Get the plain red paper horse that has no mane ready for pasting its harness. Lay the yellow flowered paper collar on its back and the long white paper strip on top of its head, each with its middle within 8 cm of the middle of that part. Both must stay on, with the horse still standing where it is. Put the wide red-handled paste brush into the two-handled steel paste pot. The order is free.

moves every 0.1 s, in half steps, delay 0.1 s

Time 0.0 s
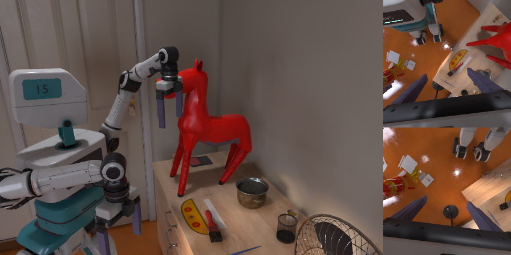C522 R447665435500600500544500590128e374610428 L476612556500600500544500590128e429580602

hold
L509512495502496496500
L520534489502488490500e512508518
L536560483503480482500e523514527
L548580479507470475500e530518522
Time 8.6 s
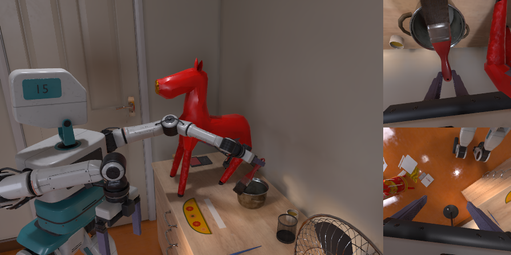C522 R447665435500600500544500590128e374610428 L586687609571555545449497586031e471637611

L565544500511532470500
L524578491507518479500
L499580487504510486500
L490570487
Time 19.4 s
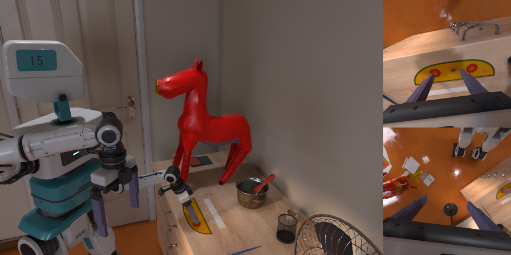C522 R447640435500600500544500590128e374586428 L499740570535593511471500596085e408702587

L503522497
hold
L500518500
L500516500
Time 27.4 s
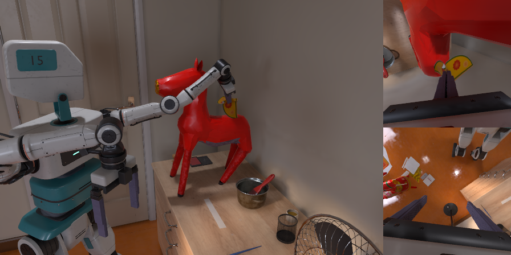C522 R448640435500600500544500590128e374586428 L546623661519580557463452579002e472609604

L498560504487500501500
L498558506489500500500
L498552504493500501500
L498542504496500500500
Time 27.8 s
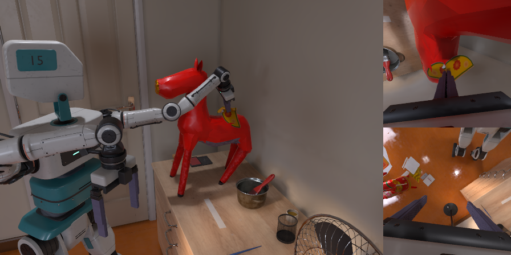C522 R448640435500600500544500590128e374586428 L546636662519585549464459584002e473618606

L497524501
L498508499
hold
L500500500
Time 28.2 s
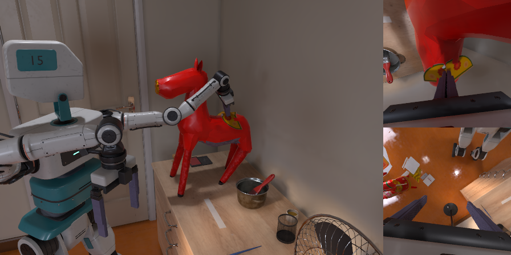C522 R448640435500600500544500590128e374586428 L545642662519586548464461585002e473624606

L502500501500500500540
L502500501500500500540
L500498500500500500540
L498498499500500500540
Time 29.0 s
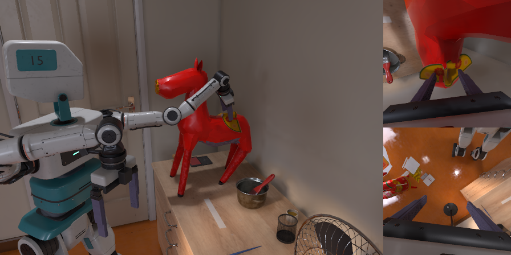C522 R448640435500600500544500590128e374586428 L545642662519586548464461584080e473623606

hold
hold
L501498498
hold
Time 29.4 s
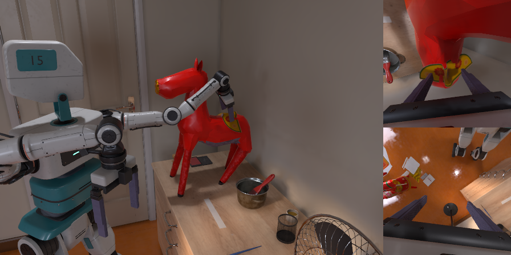C522 R448640435500600500544500590128e374586428 L545642662519586548464461584091e473623606

L499496497
hold
L499496497
L497484492
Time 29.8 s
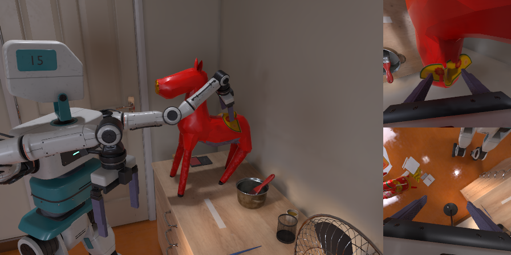C522 R448640435500600500544500590128e374586428 L545641662519586548464461584091e473623606

L495470487
L492456479
L489446476
L490450478
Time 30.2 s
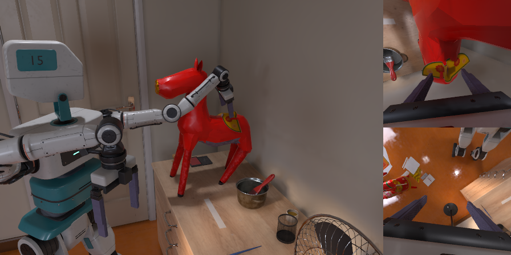C522 R448640435500600500544500590128e374586428 L544634658519586548464461585091e473619604

L494462484
L498480490
hold
L500500500
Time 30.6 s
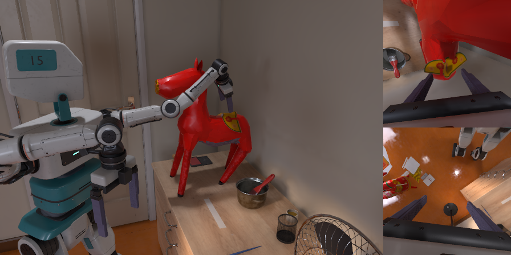C522 R447640435500600500544500590128e374586428 L543627655519586548464461584091e473613603

L500500500
hold
L496500485
L491504466505498498500
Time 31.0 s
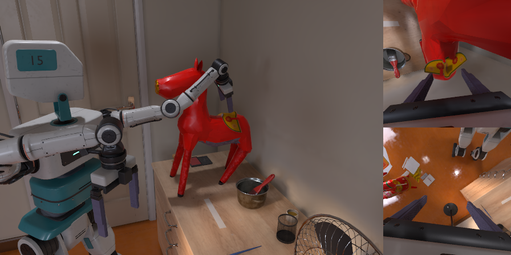C522 R447640435500600500544500590128e374586428 L542627655519586548464461584091e473613603

L491518446514496493500e510578441
L494538428524494489500e500610409
L495558421531494485500e483628393
L496572424533494479500e465640409
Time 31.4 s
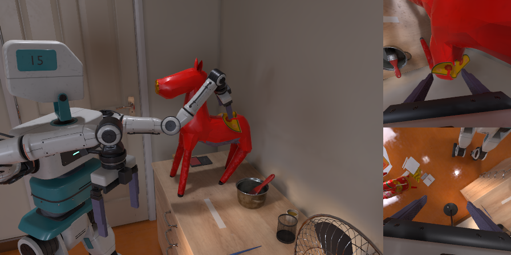C522 R448640435500600500544500590128e374586428 L541632642523577559458453578091e474629590

L496580429534496478500
L497584431532498477497
L496588433527500477500
L495590437522502479494
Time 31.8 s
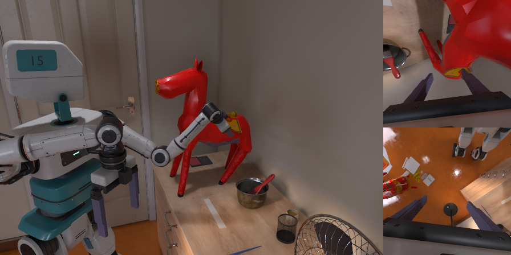C522 R448640435500600500544500590128e374586428 L540650626534555576447444564091e463660575

L489592439518506479500
L488594438513510480497
L484596436505512483500
L481596437500512485500
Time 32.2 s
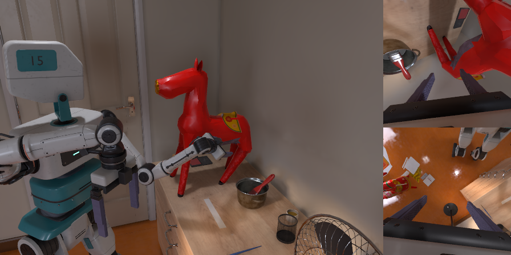C522 R448640435500600500544500590128e374586428 L538671612546539579442446561082e446681572

L478596436495514487500
L477596433490516489495
L474596430481520494500
L470594428476522496500
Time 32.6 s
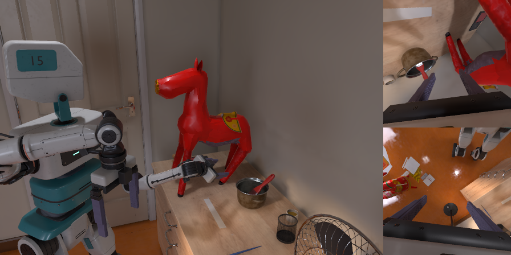C522 R448640435500600500544500590128e374586428 L532692597559539571445455570077e428692571

L478566449481514498500e455520518
L492528479e499512539
L501506498497502501500e521506548
Le524504550
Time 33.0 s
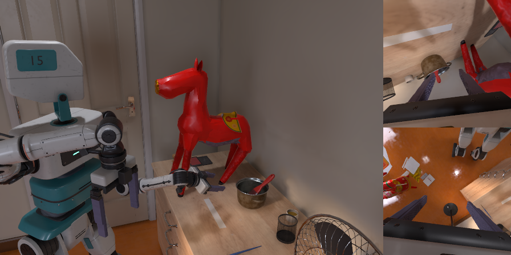C522 R448640435500600500544500590128e374586428 L529703589565545561450464579077e419697575

L497510492495502502497e515504541
L485550459480512502500e482510523
L476582429465520505500
L476592420458524506500
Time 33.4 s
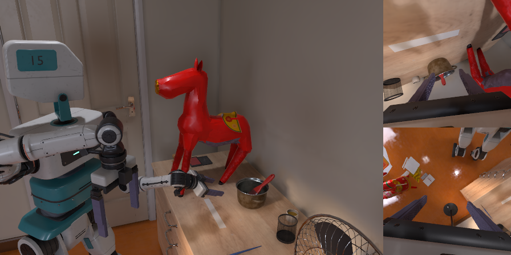C522 R448640435500600500544500590128e374586428 L527711583568552552456472585074e420699583

L483590427457522508500
L496582444464516508500
L506570461474510509500
L511556481485506504500
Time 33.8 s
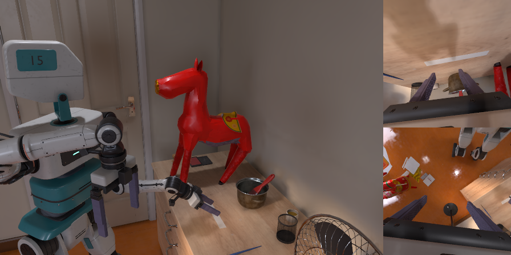C522 R448640435500600500544500590128e374586428 L524729569570567525469496595074e411701583

L511538494493504501500
L506518501
hold
hold
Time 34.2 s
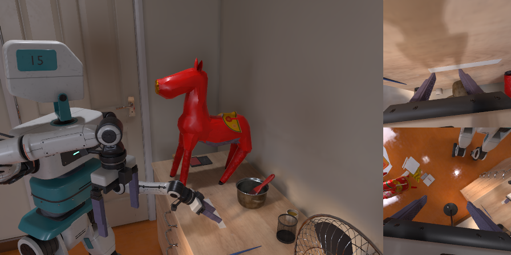C522 R448640435500600500544500590128e374586428 L526736567570569520472500596074e411701584

hold
hold
L504512502
L509526504502498501500
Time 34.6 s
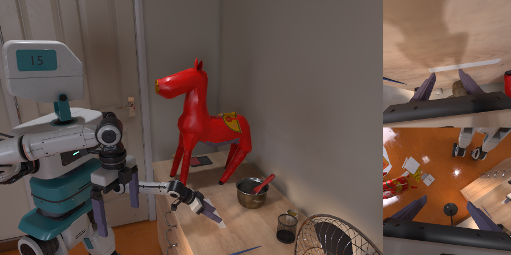C522 R448640435500600500544500590128e374586428 L526736567570569520472500596074e411701584

L510526502
L506520501
L501516503
hold
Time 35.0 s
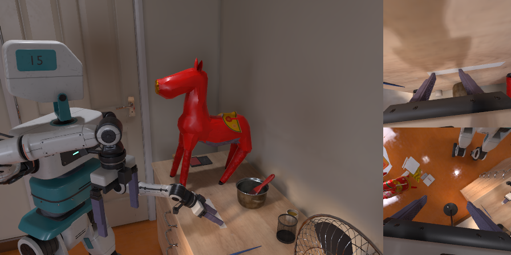C522 R447640435500600500544500590128e374585428 L528740567570568521471500596074e413701584

hold
hold
hold
L497516503500500504493
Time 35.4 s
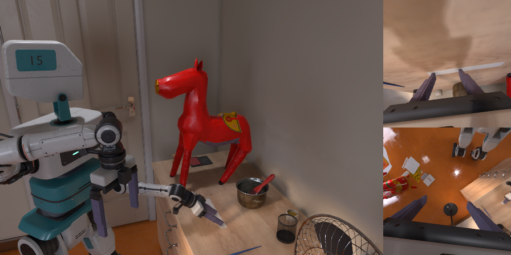C522 R447640435500600500544500590128e374586428 L528740567570568521471500596074e413701584

hold
hold
L497516503498500504493
L497516503498500504493
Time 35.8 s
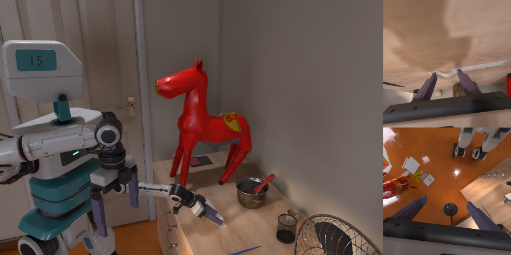C522 R447640435500600500544500590128e374586428 L528740567570568521471500596064e413701584

L497516501500500504493
L497516501500500504493
L497516501498500504493
L497516503498500504493
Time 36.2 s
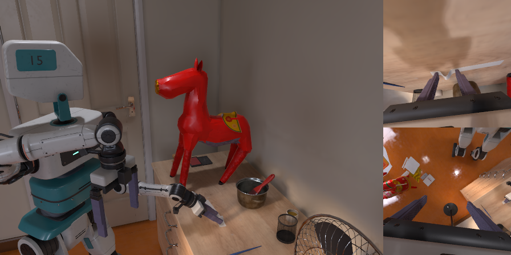C522 R447640435500600500544500590128e374586428 L528740567570568521471500596050e413701584

L497516503501500503493
L496516500501500503493
L496516500498500504493
L496516500498500504493
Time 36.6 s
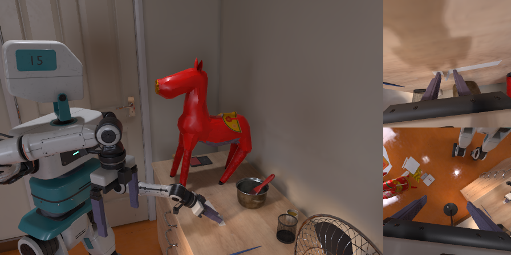C522 R447640435500600500544500590128e374586428 L528740567571568521472500596036e413701584

L495516502500500504493
L496516500500500504493
L496516500498500504493
L496516500498500504493
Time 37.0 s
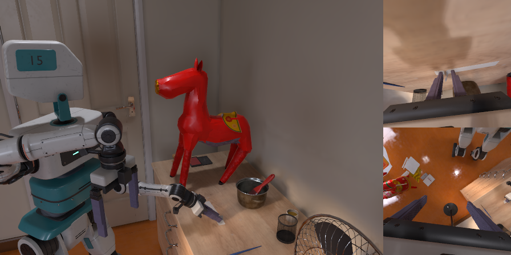C522 R447640435500600500544500590128e374586428 L528740567570568521472500596026e413701584

L496516500500500504493
L496516500500500504493
L496516500498500504494
L496516500498500504495
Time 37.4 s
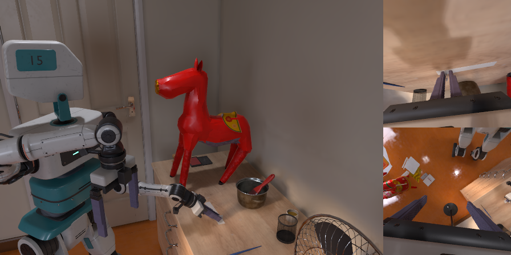C522 R447640435500600500544500590128e374586428 L528740567571568521472500596011e413701584

hold
L495516502500498504497
hold
L497516503500500504497
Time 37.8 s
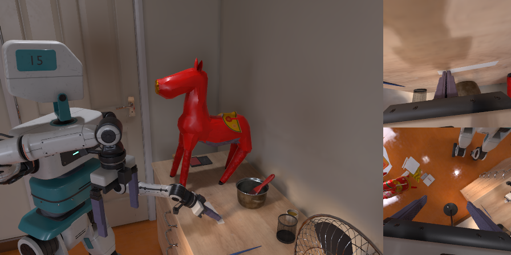C522 R447640435500600500544500590128e374586428 L528740567571568521471500596002e413701584

L497514503
L496512505
L496510505500498504504
hold
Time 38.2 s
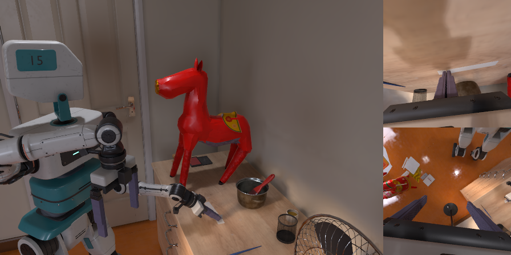C522 R447640435500600500544500590128e374586428 L528740567570568521472500596002e413701584

L497508503
L497506503
L497504503
hold
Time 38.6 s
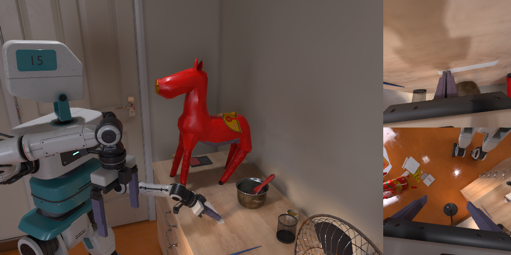C522 R447640435500600500544500590128e374586428 L528740567570569521471500596002e413701584

L497502501
hold
hold
L497478497502500501500
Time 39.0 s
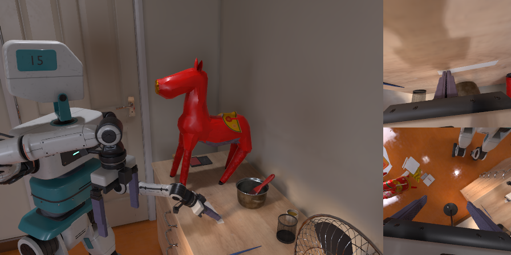C522 R447640435500600500544500590128e374586428 L528740568569569521471500596002e413701584

L493450495506502501500
L489416495514502497500
L485396500524500495500
L482384505532500496500
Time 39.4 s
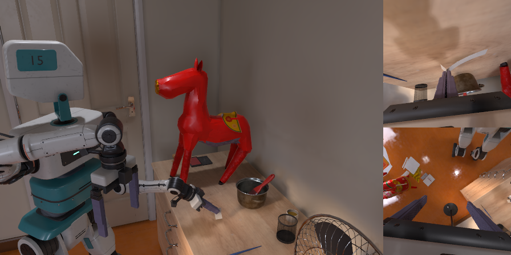C522 R448640435500600500544500590128e374586428 L526727567570567525472493596002e413700582

L481378509538500497500
L479376513543498497500e532490488
L478374515545498496500
L479374519545498496500
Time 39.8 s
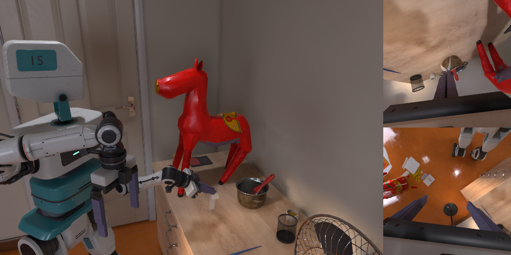C522 R447640435500600500544500590128e374586428 L521700569572554543472466590002e417699578

L479374519545498498500
L477374518544496499500e527482473
L476374520542496499500e514482458
L476376520540496498500e514482462
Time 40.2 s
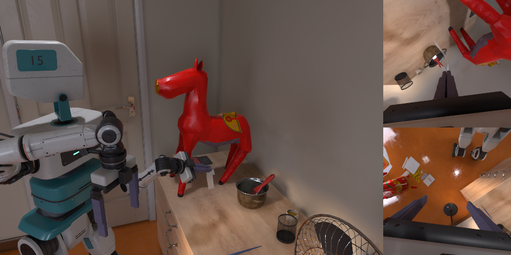C522 R448640435500600500544500590128e374586428 L517676573572539557471442576002e425695575

L477376523538496497500e527480477
L479376524536496498500e525476472
L479378524531494498500e524472469
L477376523529494499500
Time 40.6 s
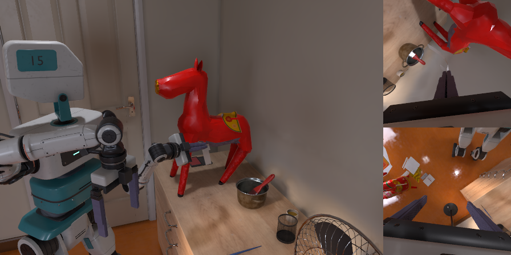C522 R448640435500600500544500590128e374586428 L512649577571521568469424556002e429691567

L479378524526496500500
L479380528522496499500
L479382528518496499500
L478384530512498498500
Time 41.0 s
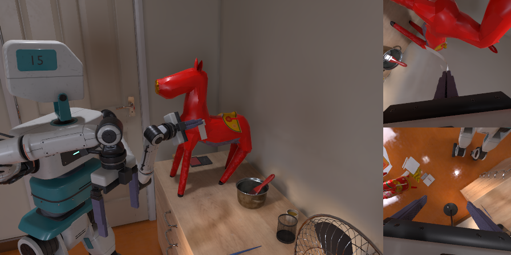C522 R448640435500600500544500590128e374585428 L506618584568506573467414538002e438682562

L479386532507500499500e555434478
L480388537503500499500e555422478
L481388540498500499500e551408474
L480392541492502499500e545394472
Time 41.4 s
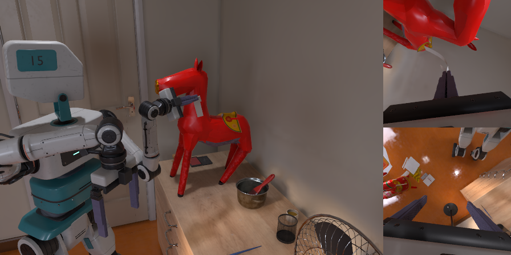C522 R448640435500600500544500590128e374586428 L502593591568504574467413535002e450667557

L480396546486502498500e538382473
L481400553479502498500e532368481
L481404559473504497500e524356491
Re500500500 L480412566464504498500e515344505
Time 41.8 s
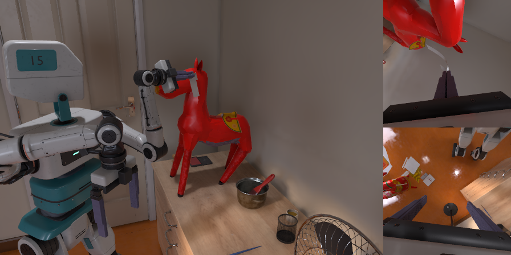C522 R448640435500600500544500590128e374586428 L498571602569514571467418547002e459640551

L480418572458504497500e494334508
L479426578451502498500e473330517
L479434583446502498500e456330531
L481444590444500500500e441338546
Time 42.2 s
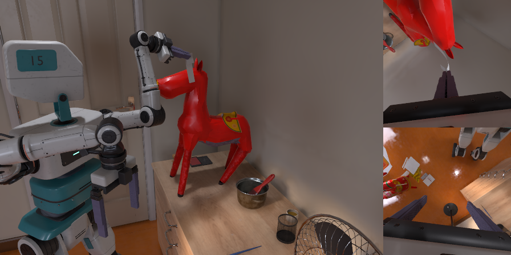C522 R448640435500600500544500590128e374586428 L493553618570537561468440573002e458603553

L484458593444496500500e429352563
L489472587452496501500e434384572
L493482576462496501500e444414574
L502494562476496500500e464448558
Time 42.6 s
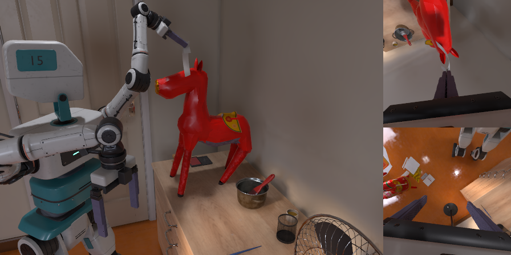C522 R447640435500600500544500590128e374586428 L490545637569559542468472591002e444571567

L506502546487496499500e484474541
L505502524494498499500
L501500507
hold
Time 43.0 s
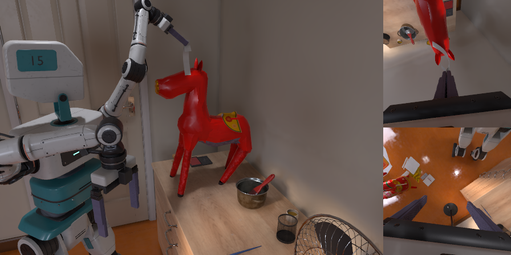C522 R448640435500600500544500590128e374586428 L491545646568563537467481592002e438563577

hold
L499490502
L497480507
L493472517
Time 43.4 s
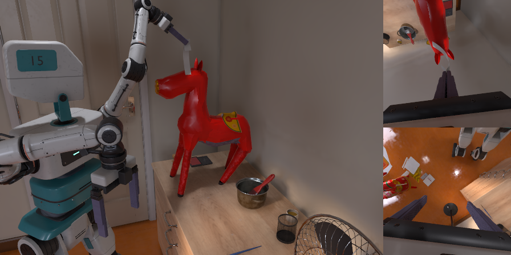C522 R448640435500600500544500590128e374586428 L491543646567563538466481592002e438563578

L491470520
L490478522501500498500
L494488519
L497494512
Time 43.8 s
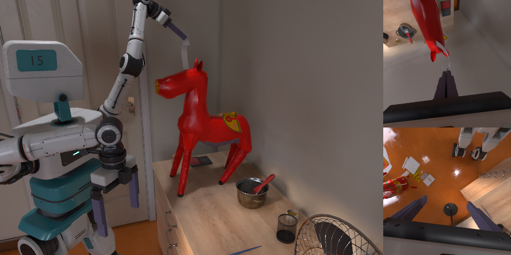C522 R447640435500600500544500590128e374586428 L489538650568563538466481592002e435559585

hold
hold
hold
L501510498
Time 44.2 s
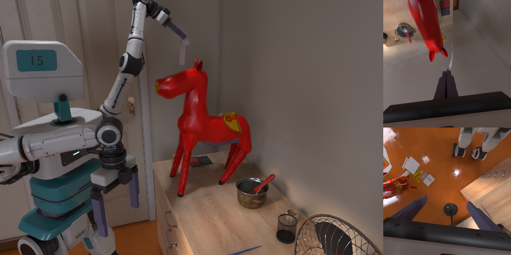C522 R448640435500600500544500590128e374586428 L489538651568563538466481592002e434559586

L502520496
L503534493
L502548490501500503500
L503556488
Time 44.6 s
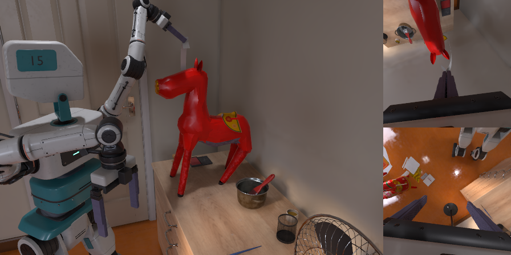C522 R447640435500600500544500590128e374586428 L489544650568563538466481592002e437561582

L504558486501500503500
L503556484504500502500e521532450
L503552482e516532453
L504550480501498503500
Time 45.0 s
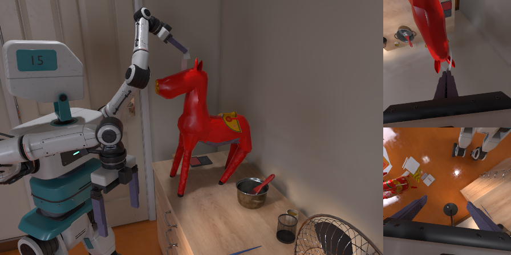C522 R448640435500600500544500590128e374586428 L490556647568562539467478592002e443568571

L507548479503498503500
L507546479
L505542478501500503500
L504536480501500503500
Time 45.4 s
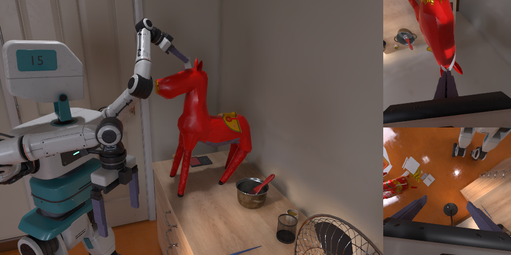C522 R448640435500600500544500590128e374586428 L491566643567562541466476591002e446576562

L506532481502500501500
L508528482502500501500
L505524483
L503516488
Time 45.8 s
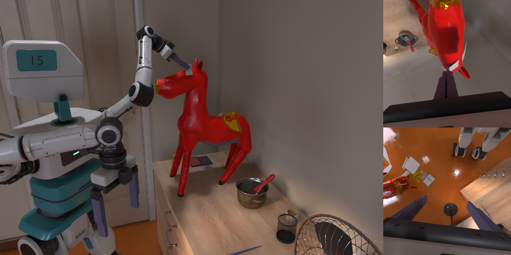C522 R448640435500600500544500590128e374586428 L492573639567562542466475591002e448582556

L502510494
L502506496
hold
hold
